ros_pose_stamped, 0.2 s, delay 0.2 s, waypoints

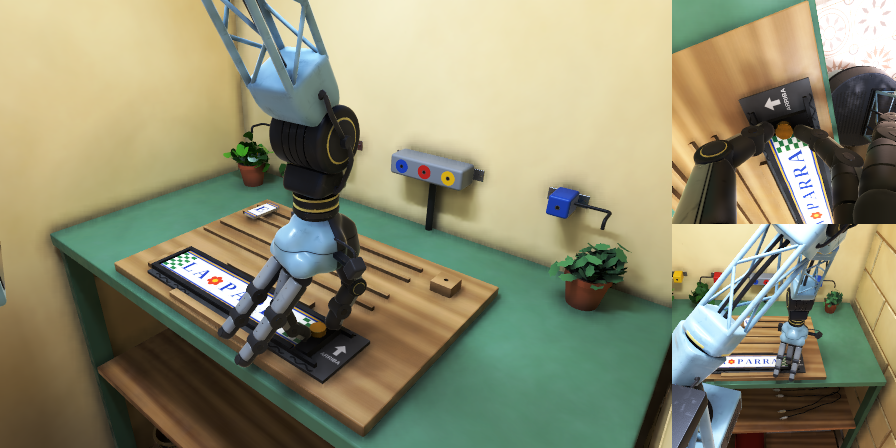R 527 -211 884, 0 -1 -100, -100 7 0, 25, tips 0 -26 176, 30 122 160, 0 23 178, -30 125 157. Camera 231 -704 1330, 49 75 -45, 84 -55 1
pose: {position: {x: 0.5270, y: -0.2114, z: 0.8842}, orientation: {x: 0.683, y: -0.730, z: 0.002, w: 0.003}}
gripper: {position: 0.0254}
thumb: {thumb_x: 0.0000, thumb_y: -0.0257, thumb_z: 0.1758}
index: {index_x: 0.0303, index_y: 0.1216, index_z: 0.1598}
middle: {middle_x: 0.0000, middle_y: 0.0231, middle_z: 0.1778}
ring: {ring_x: -0.0303, ring_y: 0.1245, ring_z: 0.1572}

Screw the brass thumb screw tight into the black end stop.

pose: {position: {x: 0.5270, y: -0.2106, z: 0.8841}, orientation: {x: 0.651, y: -0.759, z: 0.001, w: 0.001}}
gripper: {position: 0.0077}
thumb: {thumb_x: 0.0000, thumb_y: -0.0228, thumb_z: 0.1752}
index: {index_x: 0.0303, index_y: 0.1248, index_z: 0.1569}
middle: {middle_x: 0.0000, middle_y: 0.0206, middle_z: 0.1773}
ring: {ring_x: -0.0303, ring_y: 0.1243, ring_z: 0.1565}
